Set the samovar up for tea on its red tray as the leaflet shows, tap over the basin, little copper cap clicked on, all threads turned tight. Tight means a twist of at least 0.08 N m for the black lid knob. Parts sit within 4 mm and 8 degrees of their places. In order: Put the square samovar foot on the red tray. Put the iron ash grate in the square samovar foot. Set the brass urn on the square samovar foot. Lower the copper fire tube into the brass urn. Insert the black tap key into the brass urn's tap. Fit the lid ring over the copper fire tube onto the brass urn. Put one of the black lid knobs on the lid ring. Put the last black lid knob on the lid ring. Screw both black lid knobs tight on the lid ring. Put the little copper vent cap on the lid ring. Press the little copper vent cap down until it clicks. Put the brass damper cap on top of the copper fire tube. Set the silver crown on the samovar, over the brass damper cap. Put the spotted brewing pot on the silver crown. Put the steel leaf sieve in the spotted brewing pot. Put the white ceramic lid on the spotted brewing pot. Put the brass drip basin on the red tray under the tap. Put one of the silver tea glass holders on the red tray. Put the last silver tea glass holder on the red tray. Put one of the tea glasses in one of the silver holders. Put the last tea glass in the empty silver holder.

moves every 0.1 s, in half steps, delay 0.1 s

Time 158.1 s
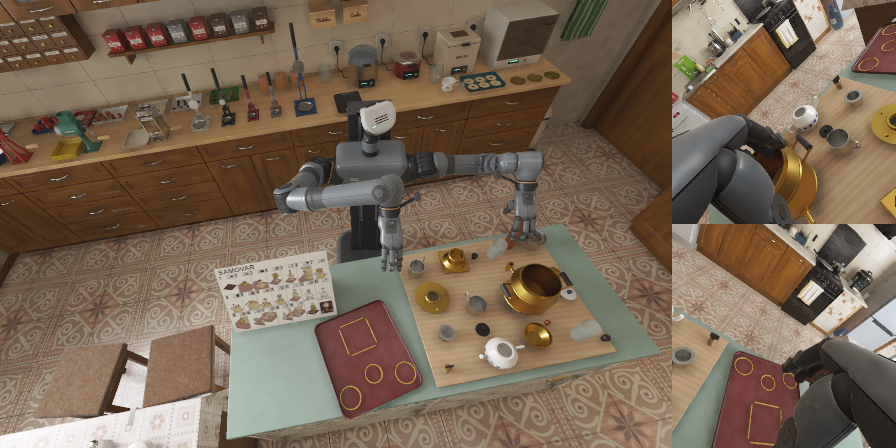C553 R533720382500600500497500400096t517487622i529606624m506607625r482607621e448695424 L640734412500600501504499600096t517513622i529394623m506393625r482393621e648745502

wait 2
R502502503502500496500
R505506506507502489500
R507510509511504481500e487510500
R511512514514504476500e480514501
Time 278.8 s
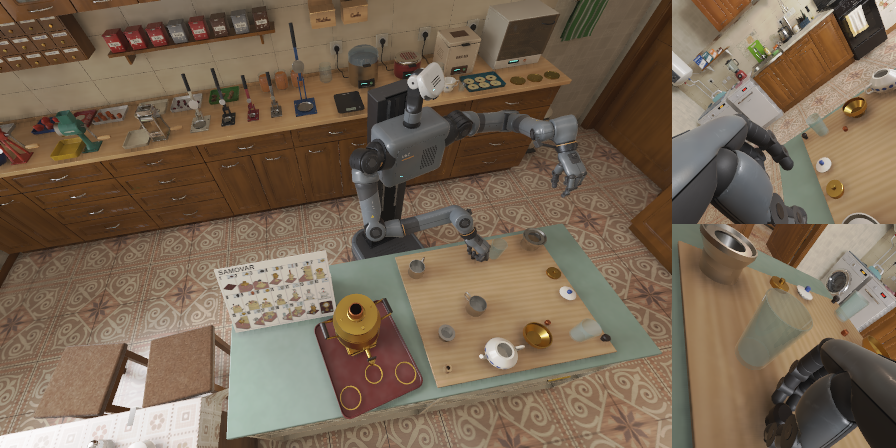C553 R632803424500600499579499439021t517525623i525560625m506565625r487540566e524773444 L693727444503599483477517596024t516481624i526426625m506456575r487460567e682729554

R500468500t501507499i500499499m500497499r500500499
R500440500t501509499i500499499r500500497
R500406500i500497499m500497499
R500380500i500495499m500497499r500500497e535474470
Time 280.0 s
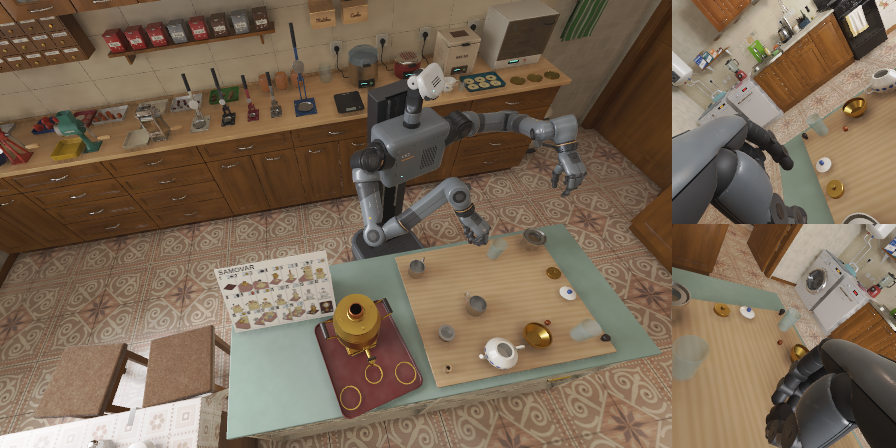C553 R610750411500600499574499433016t516528623i525560625m506563624r487541558e524761428 L693727444503599483477517596024t516481624i526426625m506456575r487460567e683729554

R386476427500512500500t502515496r500501499
R387474429501512502500e430494502
R387474429500514503500e407470490
R388474431498514501500e389452489
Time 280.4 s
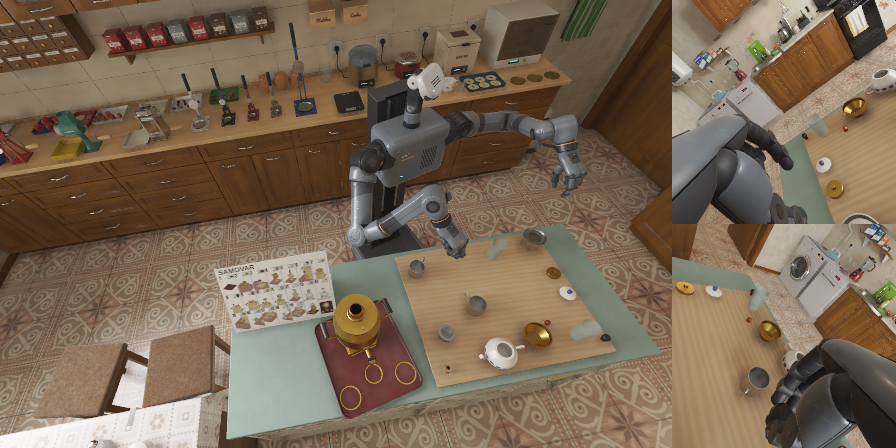C553 R585745395500600500567500426016t516528623i525559625m506562624r487542557e508761429 L693727444503599483477517596024t516481624i526426625m506456575r487460567e683729554

R387472432500512500500e389448499
R387470432500512500500e415462509
R388472431500512503500e433470515 L498500501
R388474431500512503500e434464517
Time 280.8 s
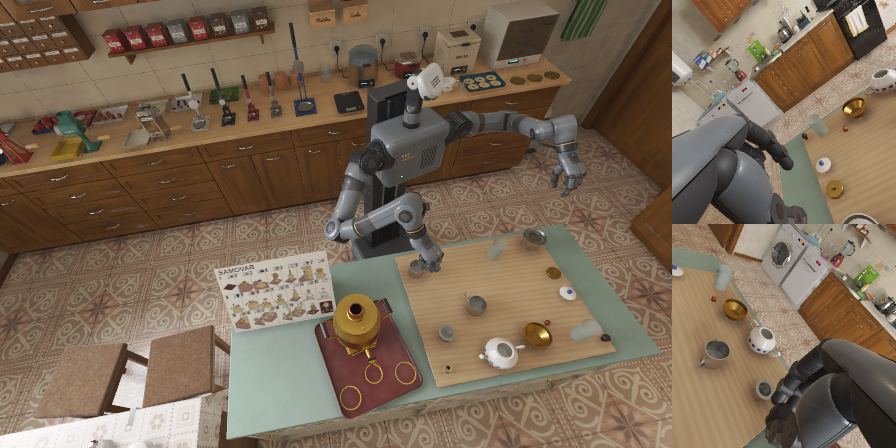C553 R560739380500600499560500420016t516528623i525559625m506562624r487542557e486751428 L693727444503599483477517596024t516481624i526426625m506456575r487460567e683729554

R388474431500512500500e444466516
R387472429500512500500
R387472429500512500500
R390476432498512501500
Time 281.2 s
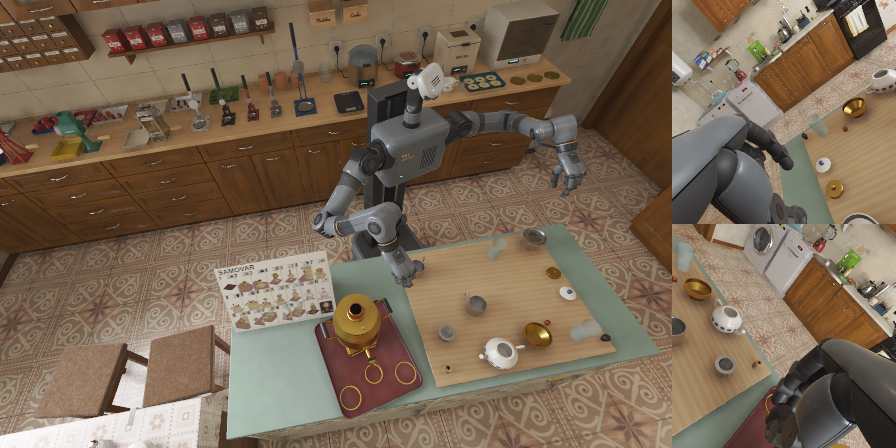C553 R536733364500600500553500415016t516528623i525559625m506562624r487542557e475745432 L693727445503599483477517596024t516481624i526426625m506456575r487460567e682729554

R394482434498512501500
R401494441498512501500
R436520462
R473540483
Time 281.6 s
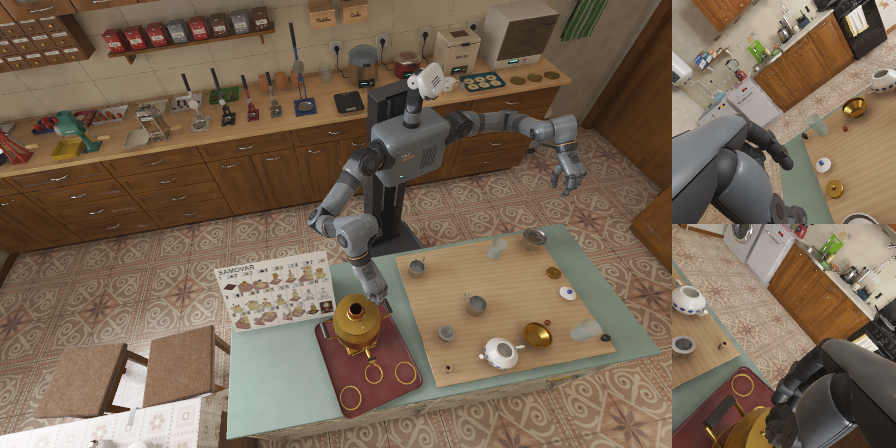C553 R514730351500600499546500411016t516528623i525559625m506562624r487542557e471740432 L693727444503599483477517596024t516481624i526426625m506456575r487460567e682729554

R495532497
hold
R501500502500502500500
hold
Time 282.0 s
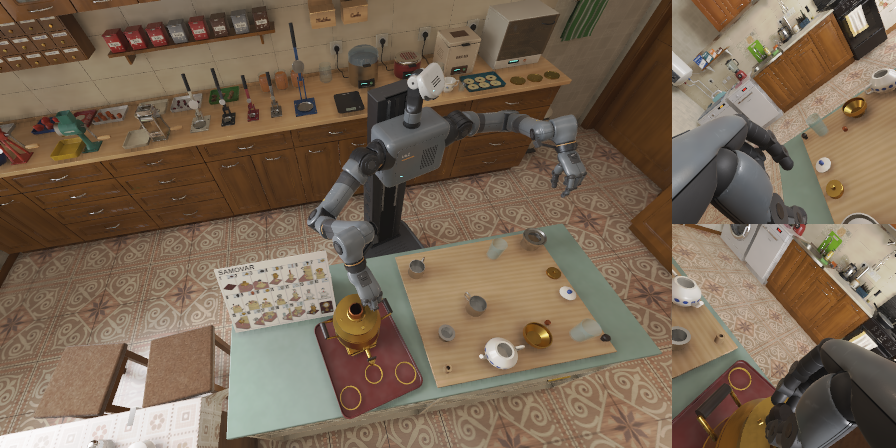C553 R512736350500600499545499411016t516528623i525559625m506562624r487542557e470743435 L693728444503599483477517596024t516481624i526426625m506456575r487460567e682729554

hold
R502510496498500501500
R505518493496500501500
R506522495494500499500
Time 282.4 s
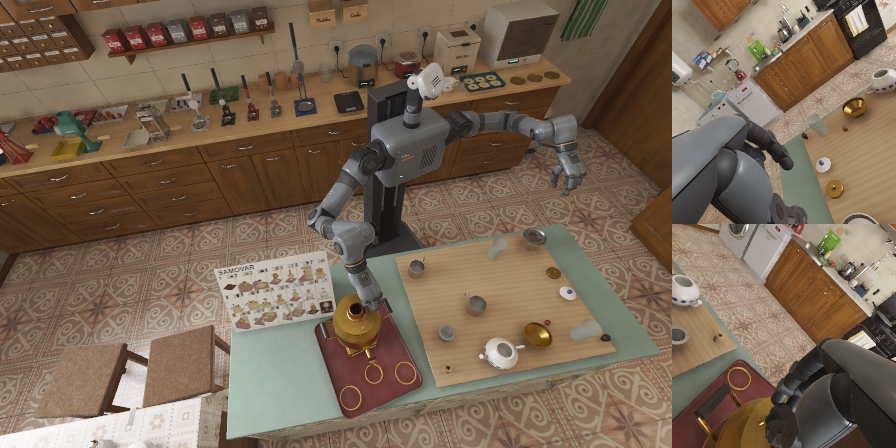C553 R512737349499600499545499411016t516528623i525559625m506562624r487542557e470743435 L693727444503599483477517596024t516481624i526426625m506456575r487460567e682729554

R505524496
R503524498
R502522499
R500512500
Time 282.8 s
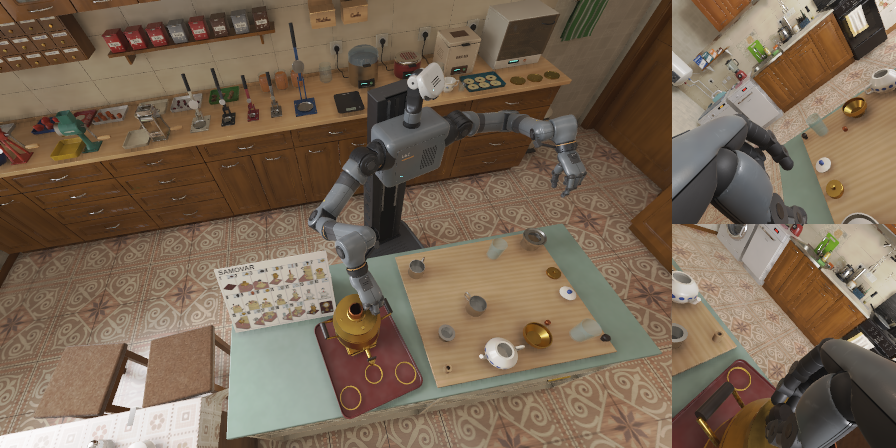C553 R513742348500600497545497411016t516528623i525559625m506562624r487542557e470746437 L693727444503599483477517596024t516481624i526426625m506456575r487460567e682729554

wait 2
Rt502512497i500494498m500495498r500501499
Rt501504499i500498499m500498499r500501500
Rt500499500i500501500m500501500r500499500
Rt500499500i500501500m500501500r500499501
Rt500498500i500502500m500502500
Rt500498500i500502500m500502500
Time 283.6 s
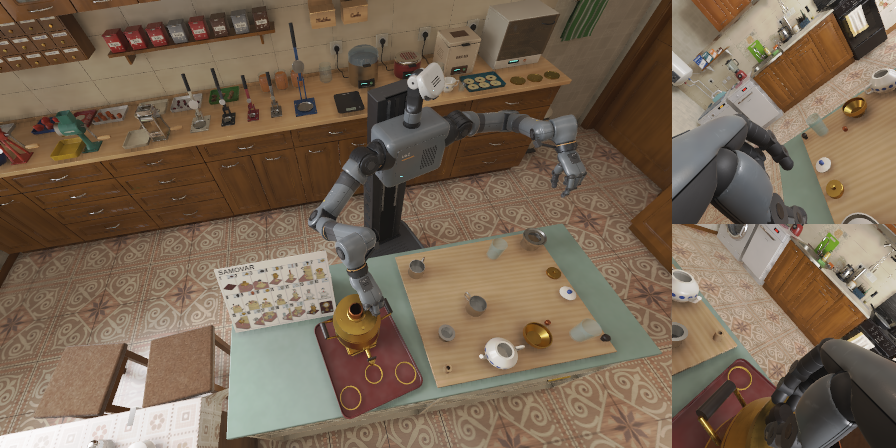C553 R513743348500600497545497411020t517526623i525561625m506564625r487542557e470747438 L693728444503599483477517596024t516481624i526426625m506456575r487460567e682729554

Rt500496500i501506500m500505500r500500501
Ri501507500m500504500r500499505
Rt500499500r500498506
Rt500501500r500499506
Rr500500505
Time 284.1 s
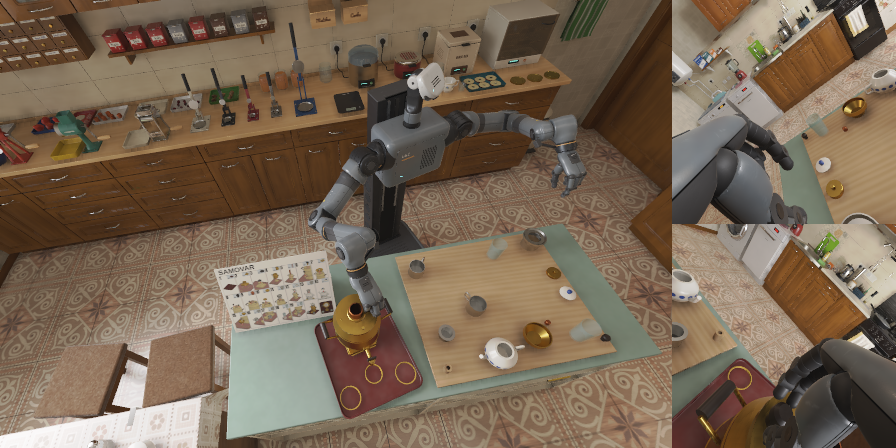C553 R513743348500600497545497411029t517523623i525568625m506569625r487541561e470747438 L693728444503599483477517596024t516481624i526426625m506456575r487460567e682729554

hold
R500498500r500500502
hold
R500492500
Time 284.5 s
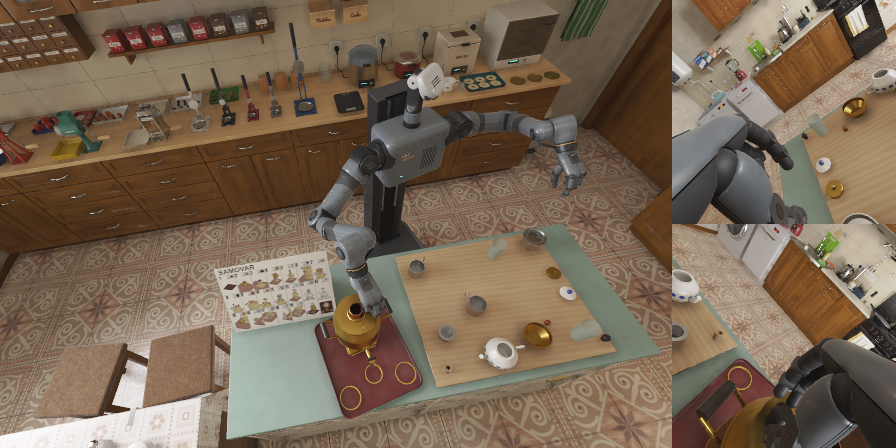C553 R513743348500600497545497411028t517524623i526569625m506569625r487540566e470747438 L693727444503599483477517596024t516481624i526426625m506456575r487460567e682729554

R500472500
R500450500
R500442500
R501448502
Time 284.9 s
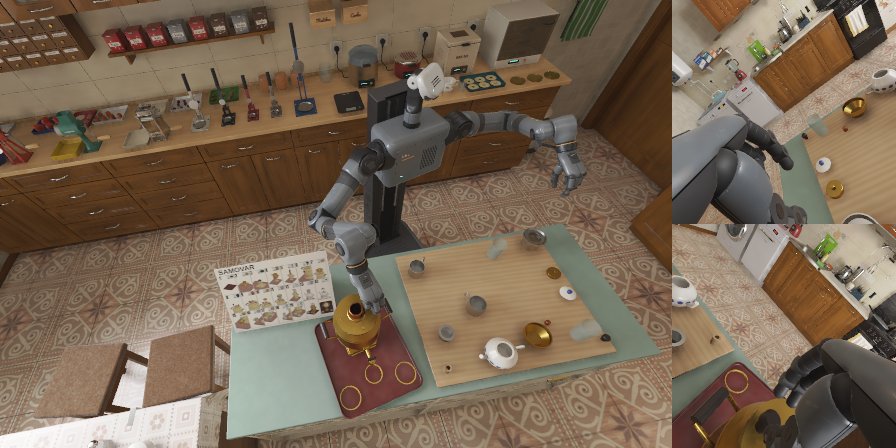C553 R513735348500600496545497411028t517524623i526569625m506569625r487540566e470744435 L693727444503599483477517596024t516481624i526426625m506456575r487460567e682729554

R500468503
hold
hold
hold
B500500502
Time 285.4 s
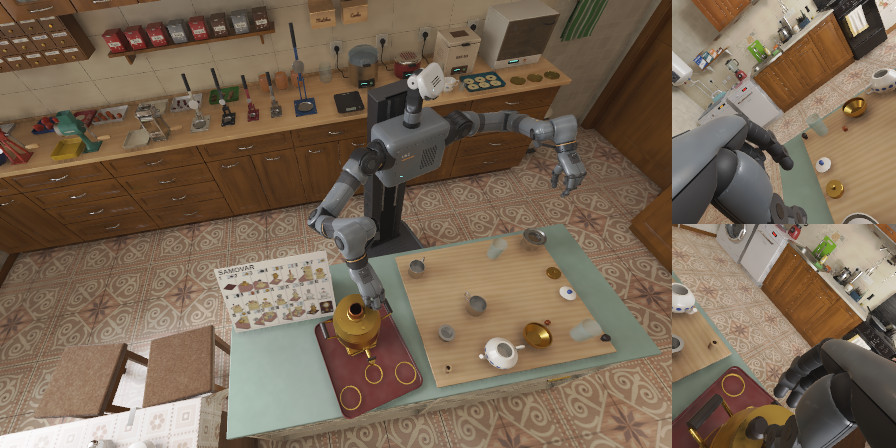C553 R513730349500600497545497411028t517524623i526569625m506569625r487540566e471740433 L693727444503599483477517596024t516481624i526426625m506456575r487460567e682729554

B498500510
B496500521
R503498500 B495500534
L502500506 B493500544
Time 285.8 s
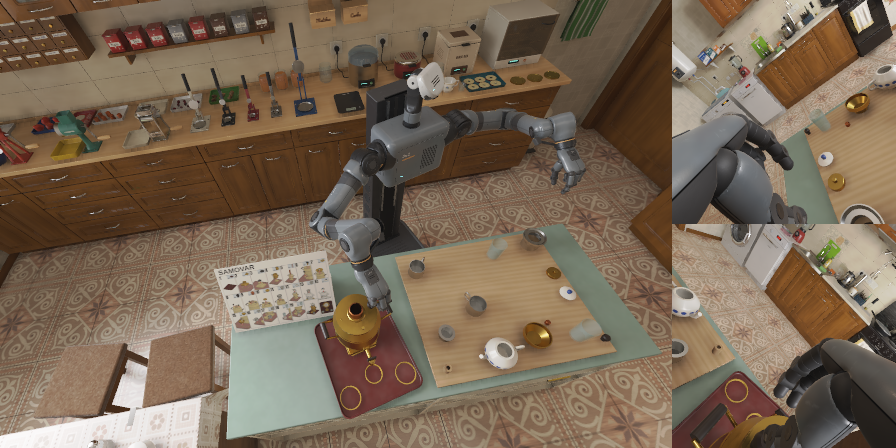C553 R519730348500600497548497412028t517524623i526569625m506569625r487540566e473740431 L695727450504599484473517595024t516481624i526426625m506456575r487460567e681729558

B491500553
R501500502 B490499561
R501500502 L500498503 B489499567
B488499572
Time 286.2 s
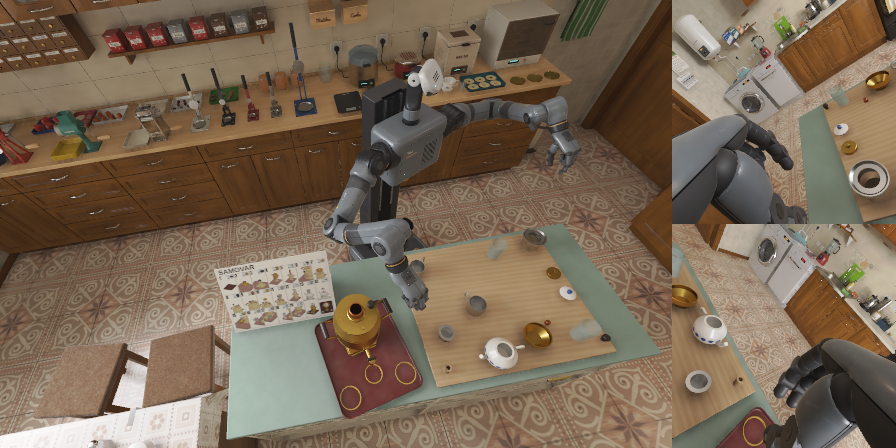C553 R548730347500600497562497422028t517524623i526569625m506569625r487540566e486740422 L704728478507599484458517589024t516481624i526426625m506456575r487460567e673729580

B487499576
B487499579
B486499580
B487499579
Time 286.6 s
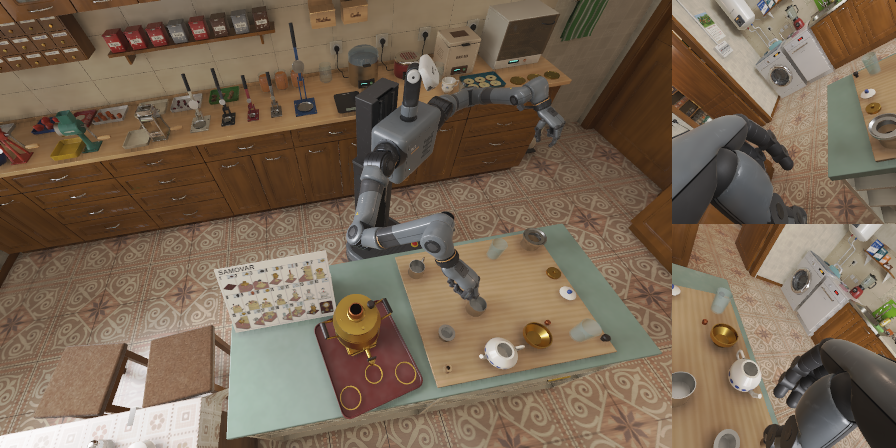C553 R585730354501600497578497438028t517524623i526569625m506569625r487540566e508740413 L707728518510599486439517577024t516481624i526426625m506456575r487460567e654730609

L498498501 B487499577
B488499573
B489499567
B490499559
